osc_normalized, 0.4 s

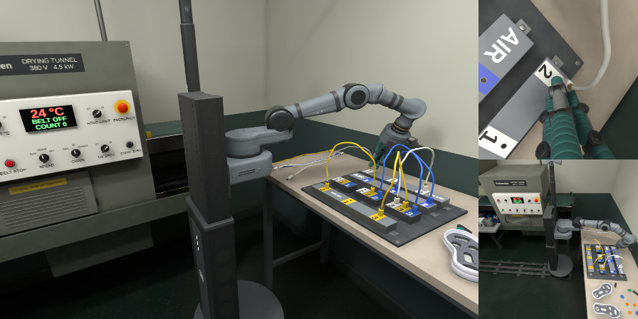R 667 -117 926, 0 44 -90, -2 90 44, 16. Base. Camera -355 -874 1385, 39 86 -34, 90 -43 -5

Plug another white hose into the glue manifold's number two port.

[0.000, -0.003, -0.085, 0.000, 0.000, 0.000, 0.99, 0.000, 0.000, 0.000]
